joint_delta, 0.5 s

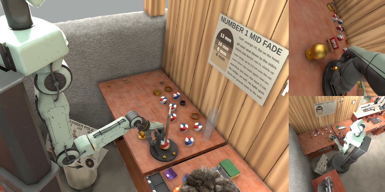R joints 27 -8 110 -8 -60 -25, 476 -241 793, -6 -40 -91, 99 -15 0, 5, tips 22 38 129, 24 70 131, 8 53 78, -13 50 69. Torso joints 672. Base. Camera -323 -575 1836, 68 37 -64, 51 -86 5

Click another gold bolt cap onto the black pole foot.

R499496495499514503495t502509496i502492496m500500499r500501499 B500500500
